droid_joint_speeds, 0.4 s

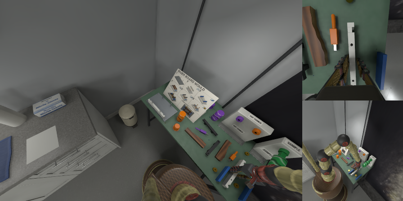R joints 30 7 39 112 0 23 -19, 387 -207 30, -1 0 -100, -19 -98 0, 27. Torso joints 245. Base. Camera 28 236 875, 41 37 -83, 67 -74 0

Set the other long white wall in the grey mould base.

[0.00, 0.00, 0.00, 0.00, 0.00, 0.00, 0.00, 1.00, 0.000, 0.000, 0.000, 0.000]
